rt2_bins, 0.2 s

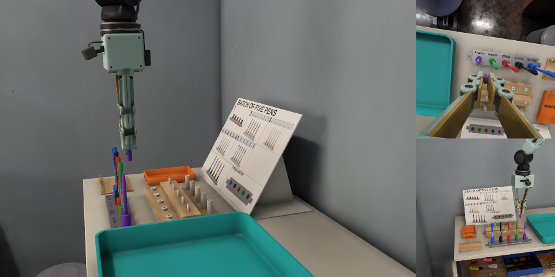R 493 -519 1024, 2 -1 -100, 100 1 2, 10. Camera -449 -431 1223, 94 -28 -21, -29 -96 -1

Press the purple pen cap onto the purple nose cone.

0 112 138 123 128 128 128 255
